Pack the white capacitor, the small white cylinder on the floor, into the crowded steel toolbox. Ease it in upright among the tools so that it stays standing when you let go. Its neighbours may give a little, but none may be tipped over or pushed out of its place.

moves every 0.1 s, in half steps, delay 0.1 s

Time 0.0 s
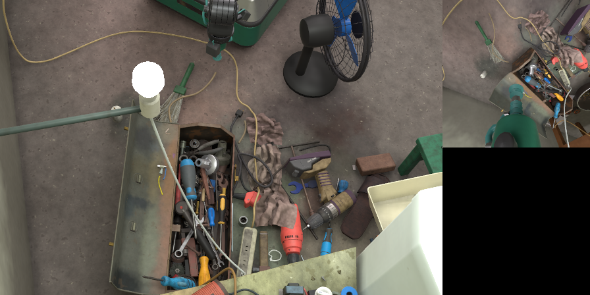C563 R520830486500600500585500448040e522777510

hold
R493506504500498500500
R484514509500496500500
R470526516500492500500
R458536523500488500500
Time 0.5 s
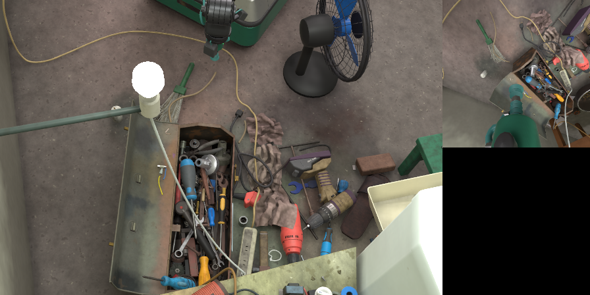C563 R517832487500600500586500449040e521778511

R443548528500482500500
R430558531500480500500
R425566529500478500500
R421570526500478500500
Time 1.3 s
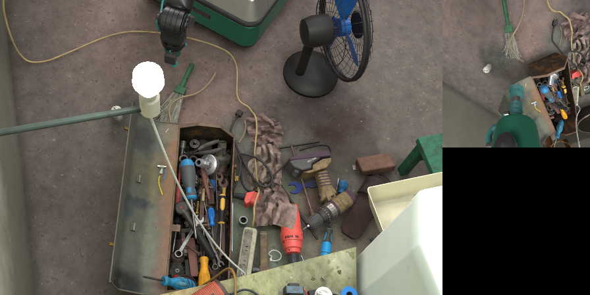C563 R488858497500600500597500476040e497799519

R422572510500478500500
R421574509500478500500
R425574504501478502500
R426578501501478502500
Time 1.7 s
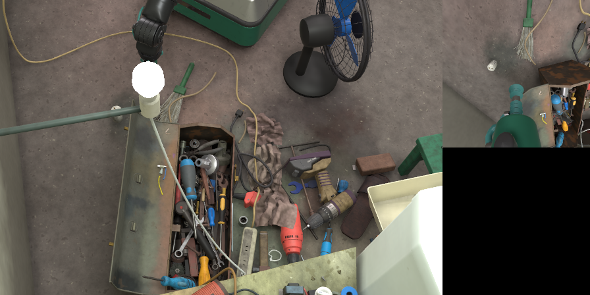C563 R473872499501600500600499491040e482812520

R427578499498478501500
R427580496500478500500
R433582493500478500500
R438586490500480500500
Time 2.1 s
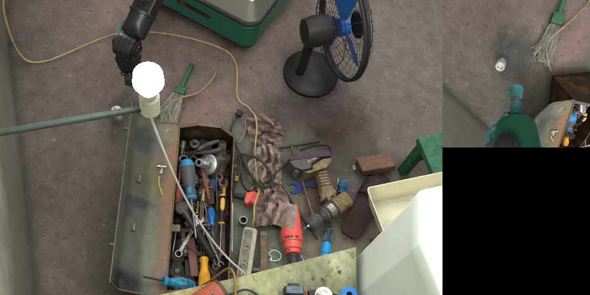C563 R456891499500600500600500509040e468828518

R445584491500484500500
R457576491
R469562494
R479554495
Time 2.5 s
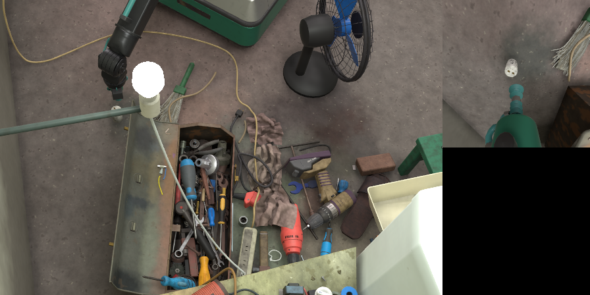C563 R445907497501600500598499519040e457844515

R489542497
R495530498
R497520499
R499510498
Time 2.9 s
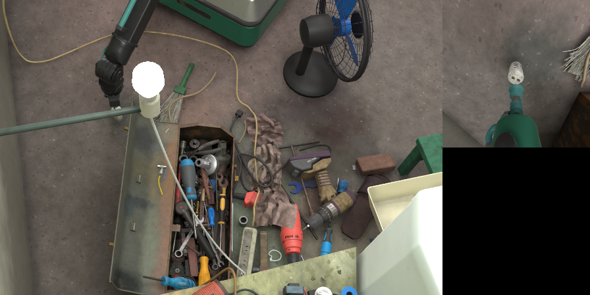C563 R443916496501600500598499518040e454853514

R500506500
hold
R500500500
hold
R500498500500500500460
R500502500
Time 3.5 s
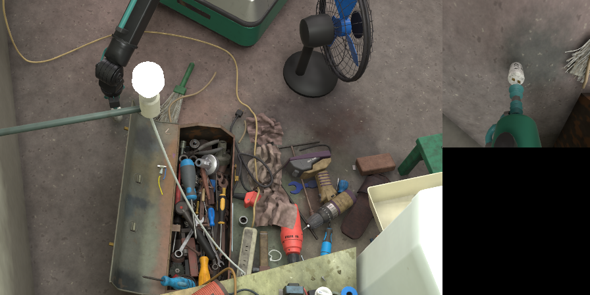C563 R443917496501600500598499518040e454854513

R500506500
R500510500
R501510502
R501512502
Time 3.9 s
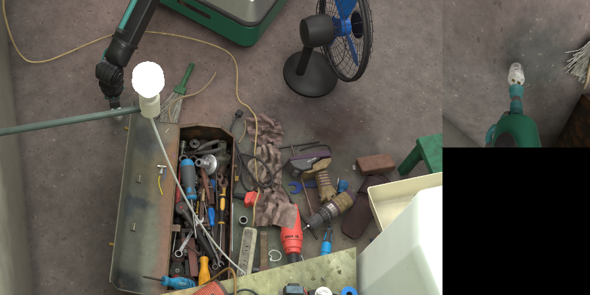C563 R443918496500600500598499518000e454855513

R498512501
R498512501
R500510500
R501510502
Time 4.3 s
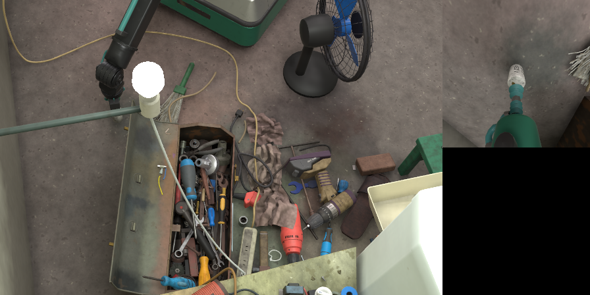C563 R443920496501600500598499518000e454857514

R500512500
R500512500
R500512500
R500510500
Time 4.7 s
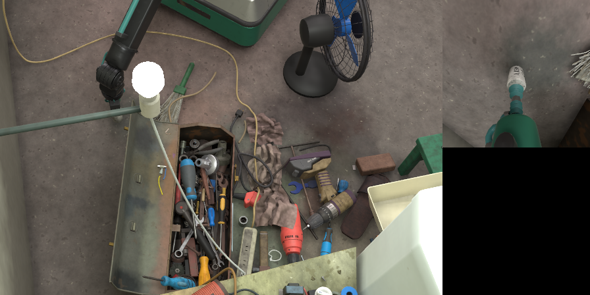C563 R443923497500600500598499518000e454860514

R500508500
R500506500
R500508500
R500500500
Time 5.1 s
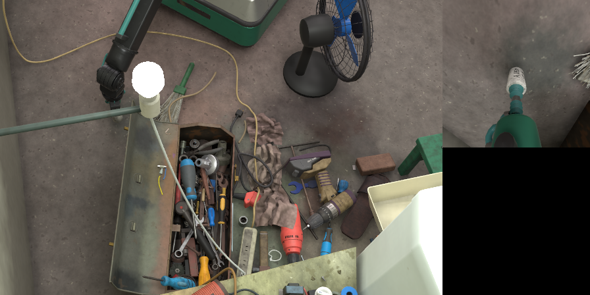C563 R443924497500600500598500518000e454861513

hold
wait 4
R501490502
R504476503
R510456506
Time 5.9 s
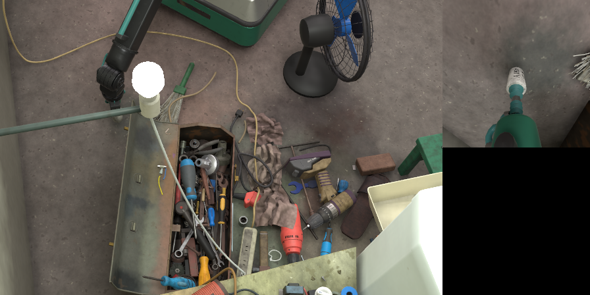C563 R443924497501600500598499518000e454860514

R519440510
R537424514
R553416515
R567418514
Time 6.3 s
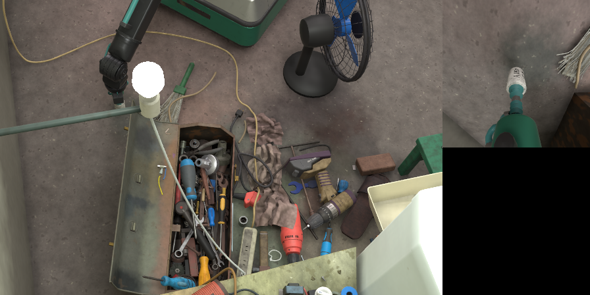C563 R446914498500600500598500518000e458849516

R574424510
R582428501
R586436490500500500500
R587444481
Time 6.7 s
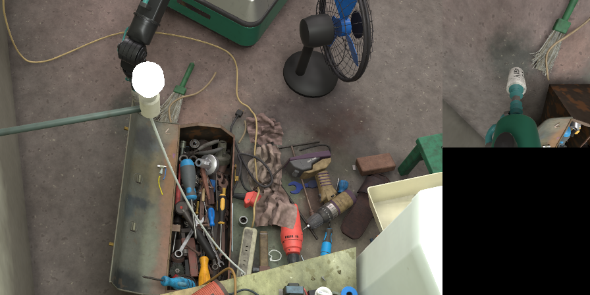C563 R463895501500600500598500518000e473834519

R590450472
R589456463
R589460454
R587466447
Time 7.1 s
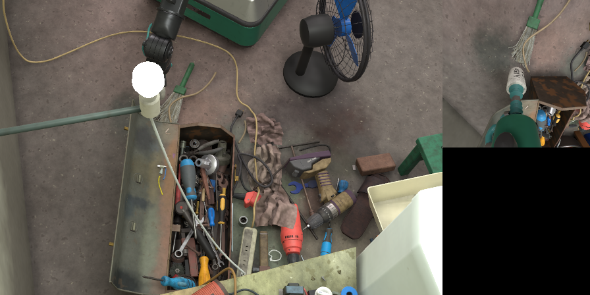C563 R482884495500600500598500518000e489824516

R582474442
R580480434
R580486430
R576492425
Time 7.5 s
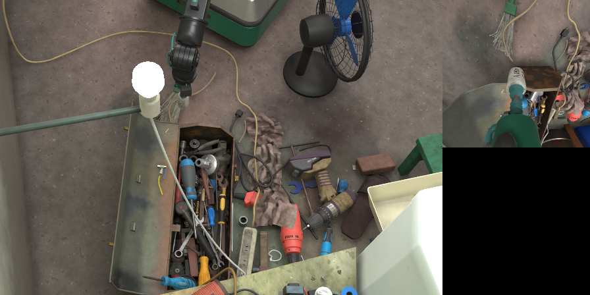C563 R500878483500600500598500518000e505819504

R571496421
R567504418
R565512418
R563520414
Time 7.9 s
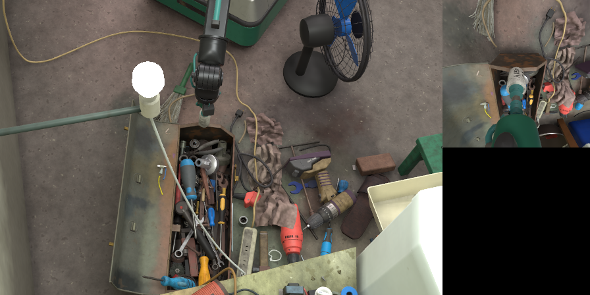C563 R514877468500600500598500518000e518819489

R557528415
R546536425
R534542441
R522542456
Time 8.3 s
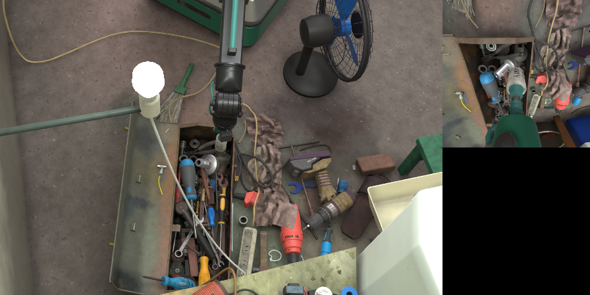C563 R527883449500600500598500518000e529825472

R514540472
R509532486
R505526493
R501516497
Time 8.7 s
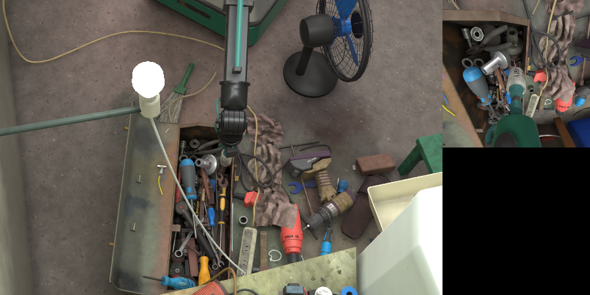C563 R531891443500600500598500518000e532832465

R500508500
hold
R500500500
hold
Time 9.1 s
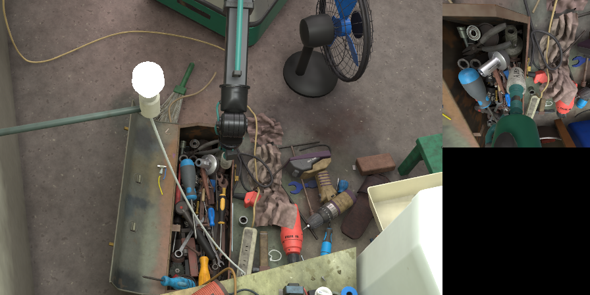C563 R531894442500600500598500518000e532835464

hold
R500502500
R500506500
R500508500
R502508499
R502510499
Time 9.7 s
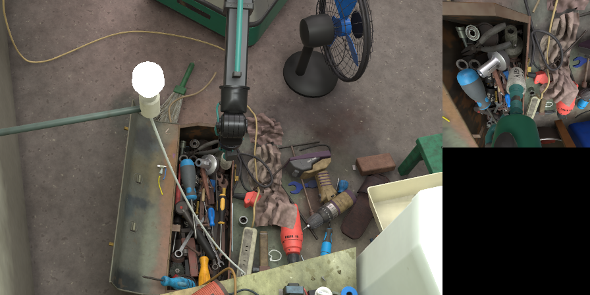C563 R531895442500600500598500518000e532836464

R499512498
R499512498
R500510500
R501510502
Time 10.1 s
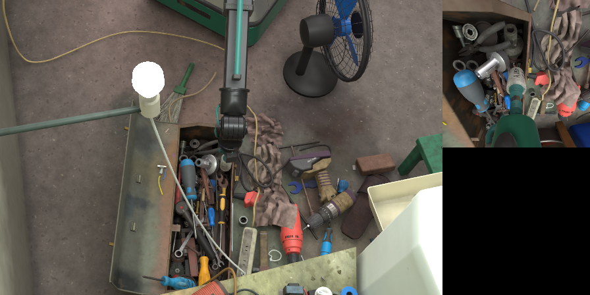C563 R531898442500600500598500518000e532838464

R500512500
R500512500
R500510500
R500510500
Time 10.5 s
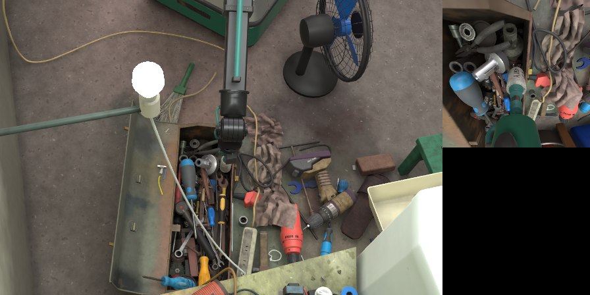C563 R531900442500600500598500518000e532840464

R500510500
R500510500
R500510500
R500510500
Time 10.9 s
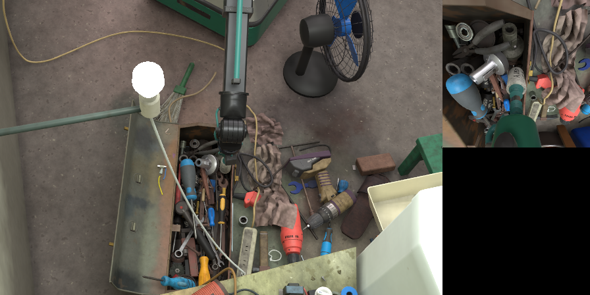C563 R531902442500600500598500518000e532842464

R500510500
R500512500
R500512500
R500510500
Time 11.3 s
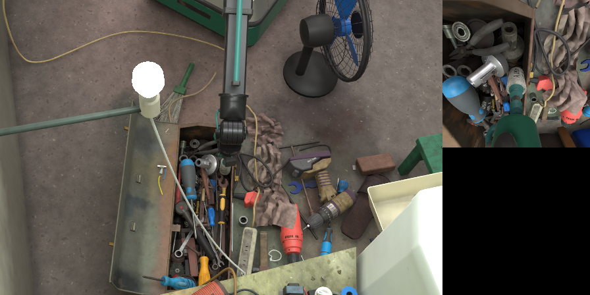C563 R531905442500600500598500518000e532844464

R500510500
R500512500
R500512500
R500510500
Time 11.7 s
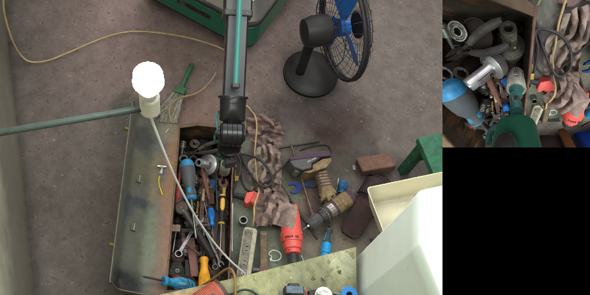C563 R531907442500600500598500518000e532847464

R500510500
R500510500
R500510500
R500510500
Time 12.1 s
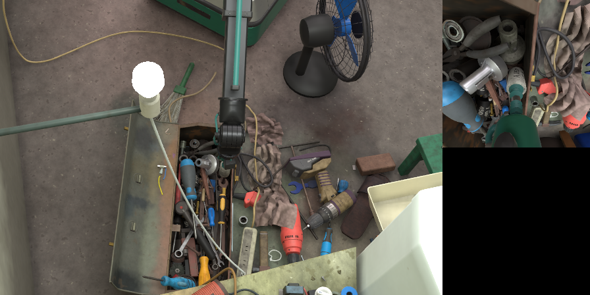C563 R531910442500600500598500518000e532849464

R500508500
R500506500
R500504500
R500504500
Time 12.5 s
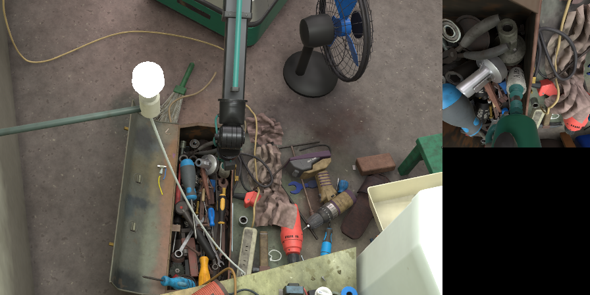C563 R531911442500600500598500518000e532851463

R500504500
R500504500
R500504500
R500504500
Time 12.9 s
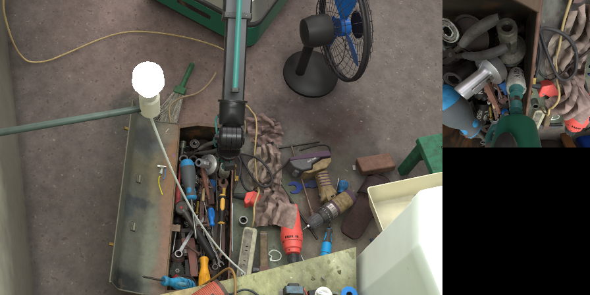C563 R531912442500600500598500518000e532851463

R500506500
R500500500
hold
hold
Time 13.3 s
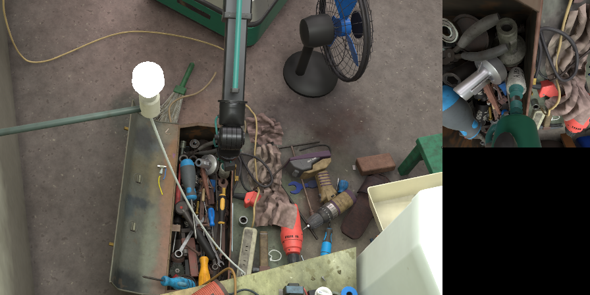C563 R531913442500600500598500518000e532852463

hold
hold
hold
R500500500500500500530
hold
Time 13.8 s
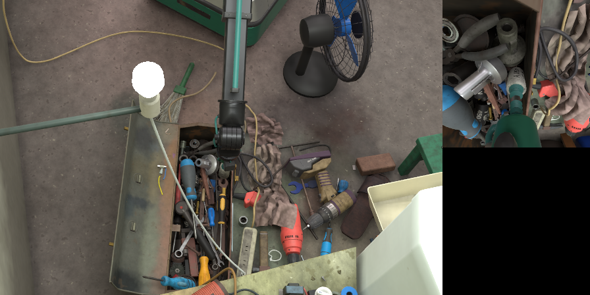C563 R531912442500600500598500518000e532852463

hold
hold
hold
hold
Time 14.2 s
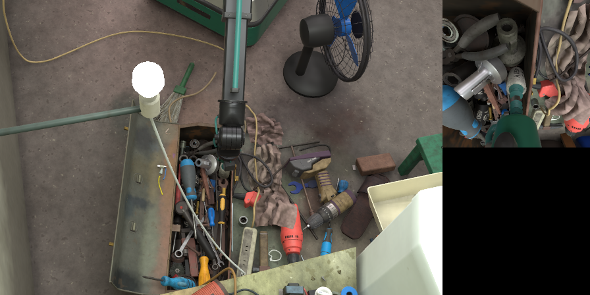C563 R531912442500600500598500518000e532852463

hold
hold
hold
hold
R500496500
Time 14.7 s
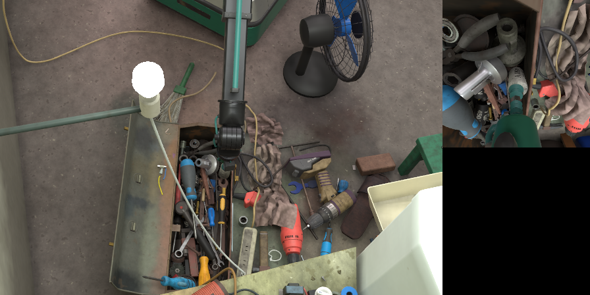C563 R531912442500600500598500518040e532852463

R500488500
R500472500
R500452500
R500430500
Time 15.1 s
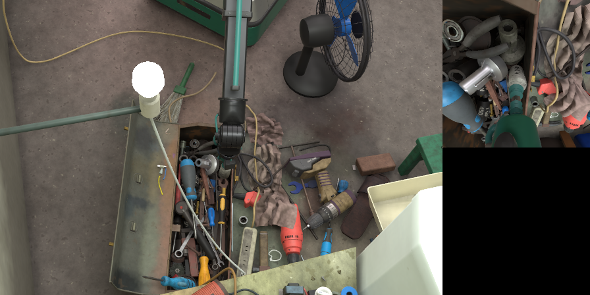C563 R531910442500600500598500518040e532849464

R500410500
R500404500
R500414500
R500430500
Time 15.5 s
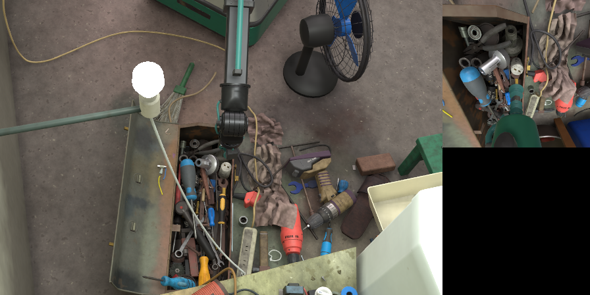C563 R531890442500600500598500518040e532833464

R500454500
R500474500
R500490500
hold
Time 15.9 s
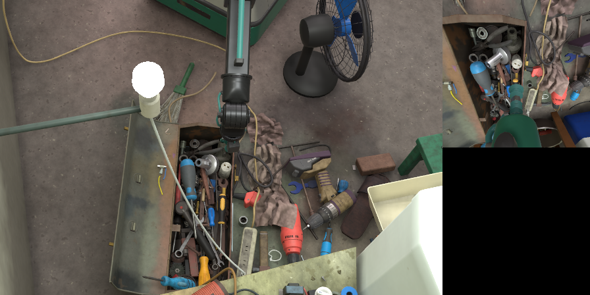C563 R531881442500600500598500518040e532823465

hold
hold
hold
hold
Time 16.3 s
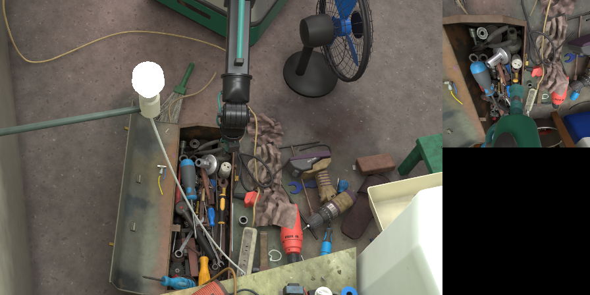C563 R531881442500600500598500518040e532823465

hold
hold
hold
hold
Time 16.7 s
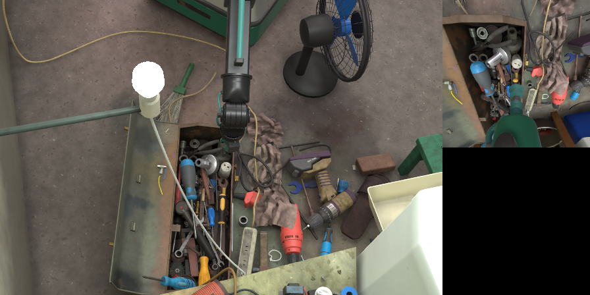C563 R531881442500600500598500518040e532823465

done
